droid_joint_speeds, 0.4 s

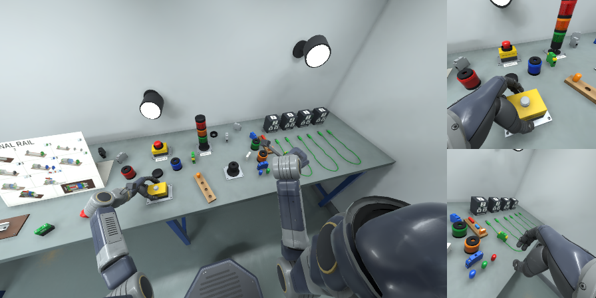R joints 39 5 -29 123 -33 -85 51, 424 -380 1012, 31 -15 -94, 36 -90 26, 28, tips 15 26 124, 24 68 125, 7 69 125, -10 40 66, -21 39 59. L joints 10 16 14 78 38 -70 -17, 529 212 852, -1 -55 -84, -100 -2 2, 70, tips 15 -4 124, 23 -89 125, 6 -89 125, -10 -41 65, -22 -40 56. Torso joints 656. Base. Camera 110 -20 1517, 66 -17 -73, -25 -97 0

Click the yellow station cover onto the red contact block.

[0.00, 0.00, 0.00, 0.00, 0.00, 0.00, 0.00, 0.71, 0.000, 0.000, 0.000, 0.000, 0.000, 0.000, 0.000, 0.000, 0.000, 0.000, 0.000, 0.000, 0.000, 0.000, 0.000, 0.00, 0.01, -0.01, 0.12, -0.04, -0.09, 0.09, 0.28, 0.000, 0.000, 0.000, 0.000, 0.000, 0.000, 0.000, 0.000, 0.000, -0.001, 0.001, 0.004, 0.002, 0.000, 0.007, 0.000, 0.000, 0.000, 0.000]
